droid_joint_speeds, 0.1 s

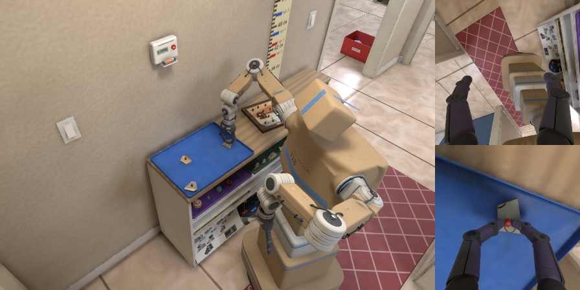R joints -12 105 -8 121 -63 0 -9, 254 -515 29, 0 0 -100, -65 76 0, 10, tips 0 -13 146, 0 13 147. L joints 119 25 -97 113 -83 22 -92, 366 161 182, 1 0 -100, 0 -100 0, 126, tips 0 75 146, 0 -74 147. Torso joints 417. Base. Camera 740 697 1286, -24 -67 -70, -95 32 1

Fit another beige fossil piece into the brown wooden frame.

[0.04, 0.02, -0.02, 0.00, -0.01, 0.03, 0.00, 1.00, 0.000, 0.000, 0.000, 0.000, -0.009, -0.012, 0.00, 0.00, 0.00, 0.00, 0.00, 0.00, 0.00, 0.00, 0.000, 0.000, 0.000, 0.000, 0.000, 0.000, 0.000, 0.000, 0.000, 0.00]
